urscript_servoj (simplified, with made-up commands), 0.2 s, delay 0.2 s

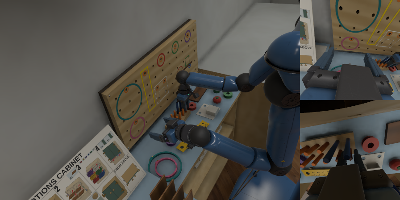R joints -18 30 70 0 -100 17, 588 -54 67, 0 0 -100, 1 -100 0, 25. L joints 27 -12 136 35 -63 -30, 507 304 276, 93 -10 -35, -10 -99 0, 94. Torso joints 664. Base. Camera 37 819 1016, 53 -56 -64, -80 -57 -17
right: servoj([-0.3063, 0.5257, 1.2162, 0.0023, -1.7439, 0.2998])
right: rq_move(188)
left: servoj([0.4659, -0.2083, 2.3757, 0.6078, -1.0945, -0.5258])
left: rq_move(0)
set_torso([0.664])
set_base([0.000, 0.000, 0.0000])

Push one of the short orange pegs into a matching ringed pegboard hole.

right: rq_move(255)
set_base([0.000, 0.000, 0.0001])
